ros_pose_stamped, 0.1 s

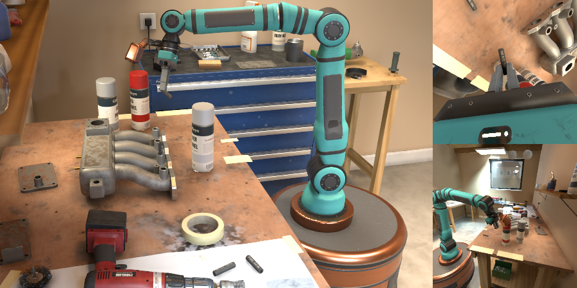R 708 -12 1030, 20 34 -92, 27 88 39, 11. Base. Camera 819 1645 1614, -16 -88 -44, -99 17 2
pose: {position: {x: 0.7077, y: -0.0118, z: 1.0299}, orientation: {x: 0.154, y: 0.967, z: 0.188, w: 0.074}}
gripper: {position: 0.0105}
base: {forward: 0.0000, left: 0.0000, turn_left: 0.000}

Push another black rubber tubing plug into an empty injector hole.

pose: {position: {x: 0.7196, y: 0.0267, z: 1.0414}, orientation: {x: 0.045, y: 0.969, z: 0.190, w: 0.151}}
gripper: {position: 0.0005}
